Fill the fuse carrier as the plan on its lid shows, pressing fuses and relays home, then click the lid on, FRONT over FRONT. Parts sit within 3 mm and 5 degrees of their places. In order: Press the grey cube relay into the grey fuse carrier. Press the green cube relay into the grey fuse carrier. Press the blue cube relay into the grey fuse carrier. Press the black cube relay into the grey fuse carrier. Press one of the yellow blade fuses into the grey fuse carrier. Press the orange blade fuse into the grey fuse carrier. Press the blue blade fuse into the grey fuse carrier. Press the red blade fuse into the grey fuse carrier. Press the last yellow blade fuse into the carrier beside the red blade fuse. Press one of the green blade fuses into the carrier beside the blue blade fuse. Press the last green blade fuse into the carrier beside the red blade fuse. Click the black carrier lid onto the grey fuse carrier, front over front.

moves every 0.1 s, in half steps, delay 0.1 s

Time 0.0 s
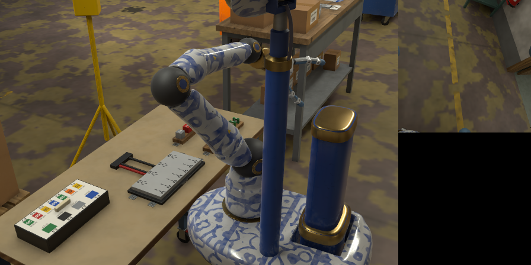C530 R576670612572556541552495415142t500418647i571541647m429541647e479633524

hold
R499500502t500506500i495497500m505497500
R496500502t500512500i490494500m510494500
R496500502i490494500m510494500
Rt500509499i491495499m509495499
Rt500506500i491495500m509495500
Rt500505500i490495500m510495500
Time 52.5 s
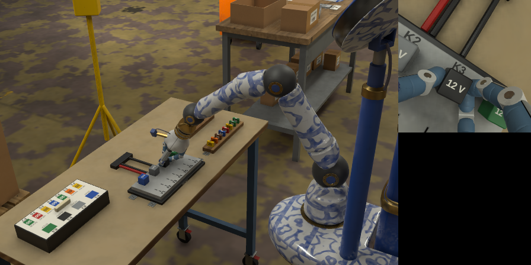C530 R461751626456586527544494590015t500469644i502506645m493506644e553656580

R500498500
hold
Rt500532484i467477463m533479467
Rt500512496i486490490m513492491
R502500501t500499500i500500501m500500501
Rt500499500i501500500m499501500
Rt500499500i501501500
R500500500t500499500i501500499m499501499
R500496500t500495500i506502499m494503500
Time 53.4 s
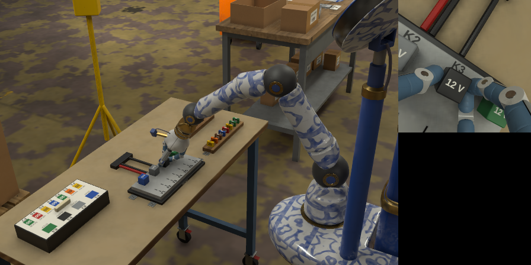C530 R462750627456586527544494590020t500466645i504508647m491507645e553656580

R500484500t500486501i517507500m483509501
R502470501t500483501i526511500m478511502
R513458509t500490501i524510501
R526454522499502502500t500504501i501498501m502498501
R549462538499504502500t500512500i495495500m509494500
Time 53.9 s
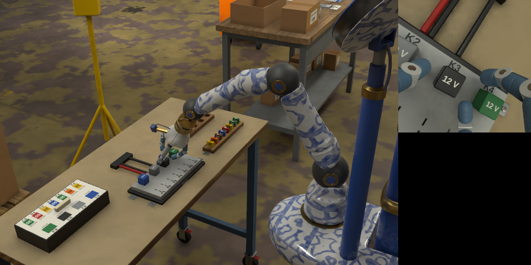C530 R462746627456586527543494590054t500451646i522515646m475516646e556655580

R567476551499504502500t500512500i490493500
R578490559498504503500t500512500m504497500
R582498564498504503500t500511500i496497500m504498500
R582500564498506503500t500511500
R582500561498506503500t500512500
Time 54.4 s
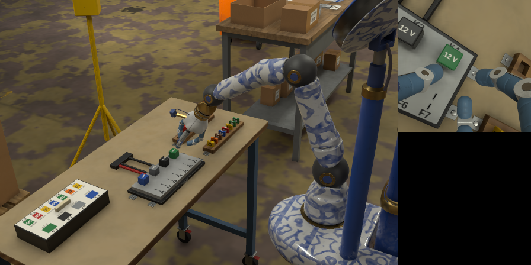C530 R478739639455585527546496589038t500465646i519511647m480512647e569650583

R580502560499506502500t500504499i493496498m506496498
R575506557499504502500t500516493i477487487m522487487
R562516547497502500500t500503500i501501500m499500500
R547526537497502500500t500508498i493496496m508495496
R526530522500502500500t500496504i511507505m489507505
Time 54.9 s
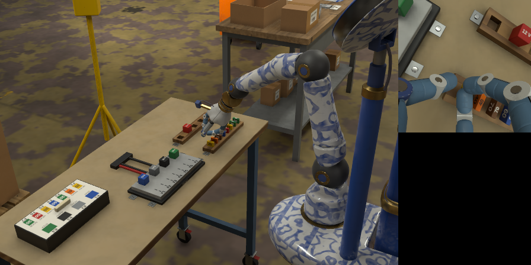C530 R500741655453584527550500586004t500484643i506503641m493503641e578648586

R513526509
R505516504
Ri504503502
Rm499501501
hold
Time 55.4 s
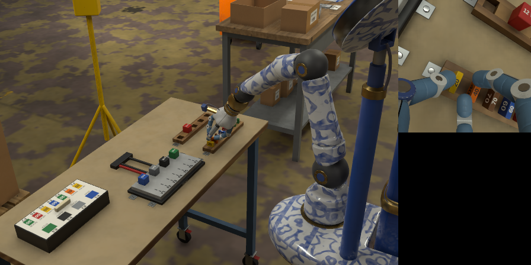C530 R504746658453584528551500586022t500480647i516509646m483509646e577649589

R500502500
R498512499500502500500
R497522498
R498526499
R501524498t500503500i497498500m502499500
R502516501t500505500i495497500m504498500
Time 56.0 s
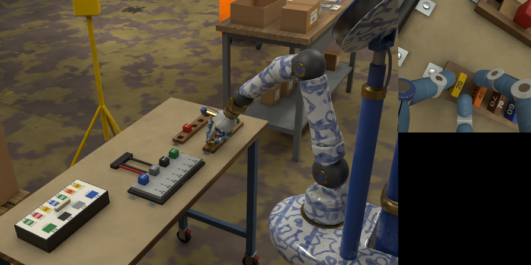C530 R503750658454584528552500586024t500480647i517510647m483510647e576650591

R500508500t500505500m504497500
R500504500t500505500i495497500m504497500
R500502500t500505500i495497500m504497500
R500504500t500508496i490494494m509495495
Rt500524485i472483477m528484478
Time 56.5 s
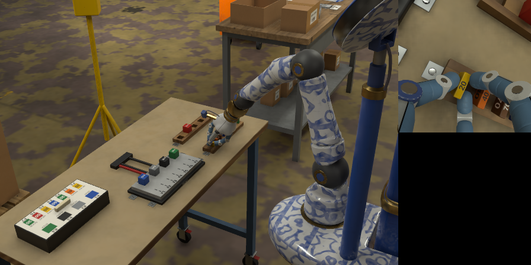C530 R504752658454584528552500586014t500485647i512508648m487508647e575650592

R500504500t500536471i461475455m540476457
R500504500t500539466i463474453m537475455
Ri463475452m536475454
Rt500537469m536475455
hold
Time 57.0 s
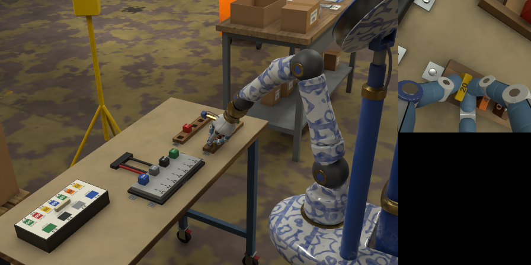C530 R503753658454584528552500586003t500489645i505507643m495507643e575650592

R502496501
R502484501
R500468497
R492458484i463474453
R479458468
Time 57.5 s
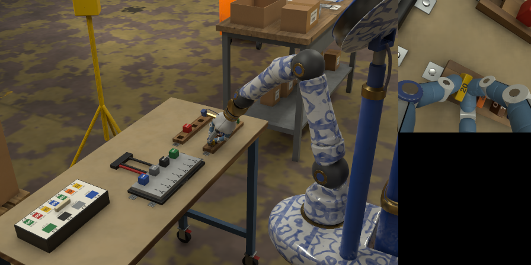C530 R503750658454584528552500586003t500489645i505507643m495507643e576650590

R464470444
R453482424
R448492415
R446496411
R446500411500498500500
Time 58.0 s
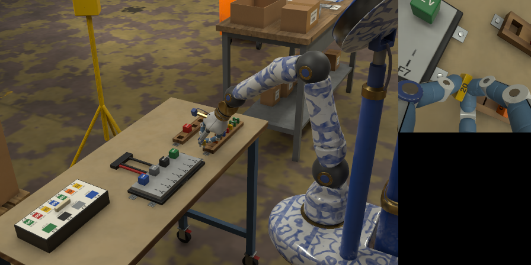C530 R495743645454584528552500586003t500489645i505507643m495507643e577648582

R446500411
R447500413
R447500413
R446500411
R446500411
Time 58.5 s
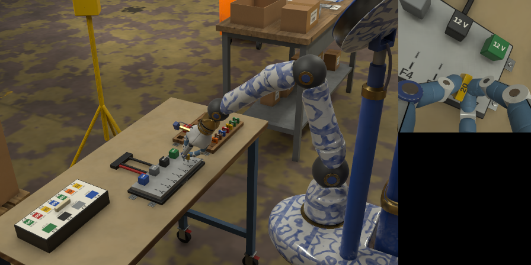C530 R479743619454584529551499586003t500489645i505507643m495507643e572648575

R447500413
R448500415500498500500
R451500420
R456502428
R465504440
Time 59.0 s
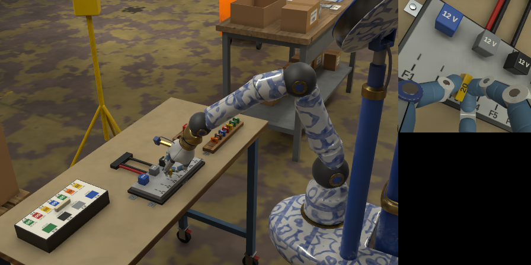C530 R465743596454584529551498586003t500489645i505507643m495507643e564651567

R474506454
R484510474
R493514490
R498510496
hold
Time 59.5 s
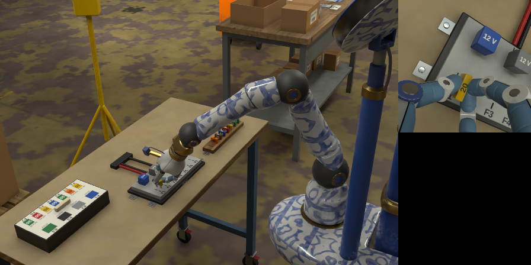C530 R459745586454584529551498586003t500489645i505507643m495507643e559653563

hold
hold
R497502500500502500500
R494504501
R496506499500502500500
hold
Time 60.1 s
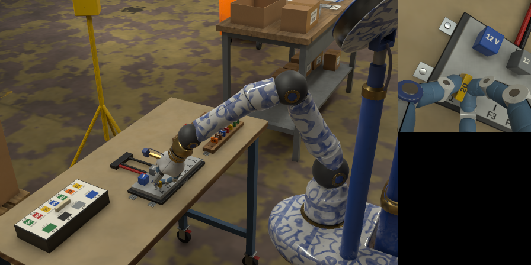C530 R458746586454584529551499586003t500489645i505507643m495507643e558654562

R500506500
R500510500
R500512500
R500512500
R500510500
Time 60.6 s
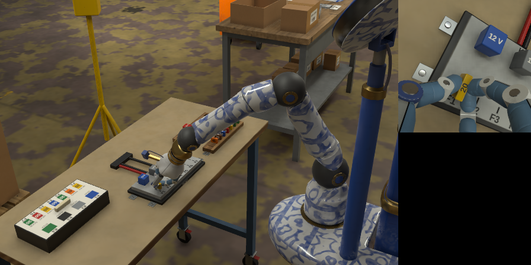C530 R458748586454584529552499586003t500489645i505507643m495508643e557655561

hold
hold
R500518500
R500528500
R500532500
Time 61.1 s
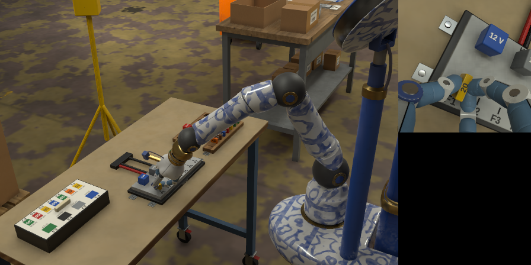C530 R458749586454584529552499585003t500489645i505507643m496508643e556655561

R500534500500500497500
R500534500
R502524501
R502510501
R502498501
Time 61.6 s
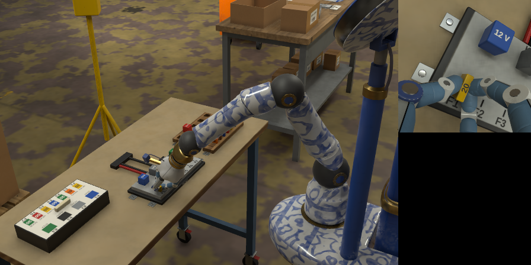C530 R458751586453583529552499585003t500490644i505508643m496508642e555655560

R502496501
hold
hold
Rt500521487i477484480m522484481
R500500500t500501500i499500500m501500500
Rt500499500i501500500m499500500
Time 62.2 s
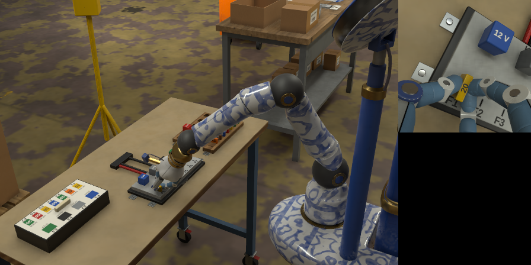C530 R458751586454584529552499585003t500489644i505508643m495508643e555655561

R500500500t500499500i501501500m499501500
Rt500499499i501500499m499500499
R500496500t500498499i501500499m499500499
R500482500t500497499i502501499m498501499
R502468504
R512460518t500499500
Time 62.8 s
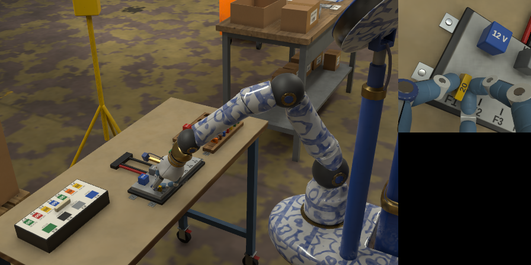C530 R458749586454584529552499586011t500485644i508510644m492510643e556655561

R521460535t500499501i504501502m497500502
R537470561t500498501i506500502m494500502
R550482581t500497502i507500503m493500503
R556492590
R558498591500500500500t500498501i504500501m496500502
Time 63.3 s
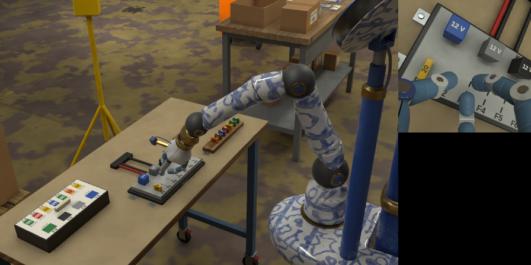C530 R464741595454584529552499586017t500483645i512510645m488510644e565650567

R556500593
R558500594
R556500593
R556500593500500500500
R556500593
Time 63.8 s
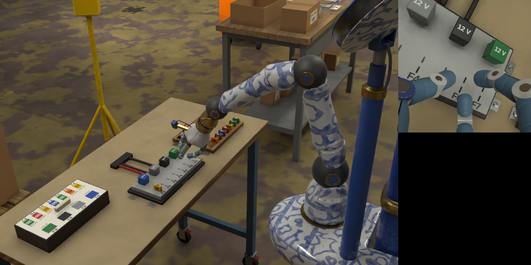C530 R481741622454584528551499586024t500480646i517510646m483510647e574648575

R559500592
R558500594
R556500593
R556502590
R552504585
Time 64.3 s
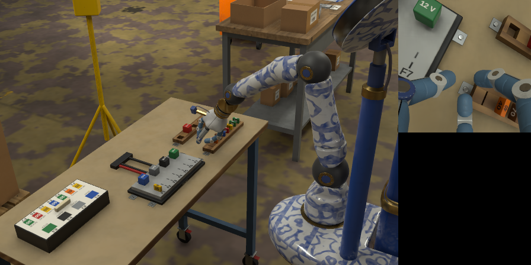C530 R496741647454584528551500586024t500480646i517510646m483510647e578647582

R545510574
R537516559500500500500
R523522536
R511524515
R504518505
